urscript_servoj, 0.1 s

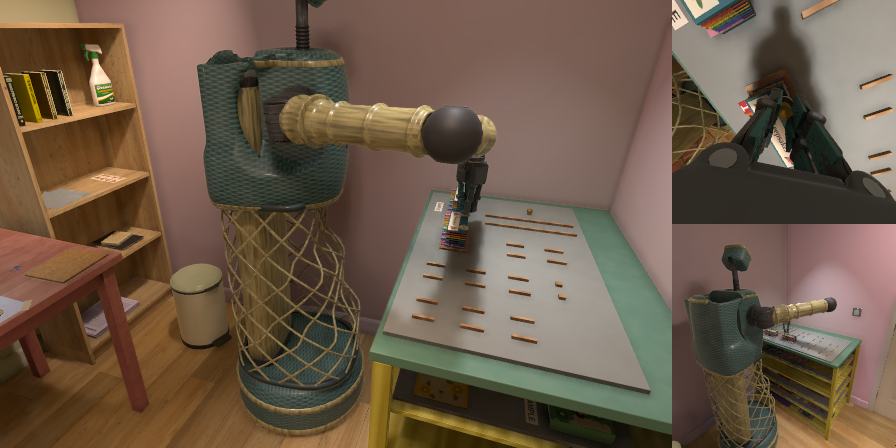R joints 97 36 75 120 -91 -78 39, 602 -41 107, 0 -1 -100, 70 -72 0, 16. Torso joints 711. Base. Camera 470 -1342 632, -20 88 -43, 97 23 0
servoj([1.6873, 0.6347, 1.3101, 2.0916, -1.5856, -1.3631, 0.6735])
rq_move(219)
set_torso([0.711])
set_base([0.000, 0.000, 0.0000])

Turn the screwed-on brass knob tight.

servoj([1.6165, 0.6507, 1.3870, 2.0956, -1.6226, -1.4128, 1.1616])
rq_move(239)
set_torso([0.712])
set_base([0.000, 0.000, 0.0001])
